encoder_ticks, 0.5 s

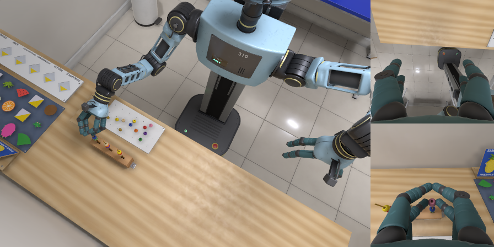R joints 14 18 12 114 20 -74 89, 593 -364 202, 84 -5 -54, -5 -100 0, 0, tips 19 -6 130, 19 7 130, -19 14 131, -19 -15 131. L joints 164 52 -137 89 128 -110 116, 405 342 456, 0 0 -100, 0 -100 0, 112, tips 19 66 131, 19 -66 131, -19 -66 131, -19 66 131. Torso joints 708. Base. Camera 716 68 1078, -36 -12 -93, -47 88 6
2206,2258,2185,3350,2274,1211,3066,0,19,-6,130,19,7,130,-19,14,131,-19,-15,131,3918,2645,493,3061,3506,800,3363,112,19,66,131,19,-66,131,-19,-66,131,-19,66,131,708,0,0,2048

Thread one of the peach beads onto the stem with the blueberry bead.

2147,2234,2188,3312,2272,1308,3037,0,19,-4,129,19,4,129,-19,8,129,-19,-8,128,3918,2645,493,3061,3506,800,3363,112,19,66,131,19,-66,131,-19,-66,131,-19,66,131,708,0,0,2048
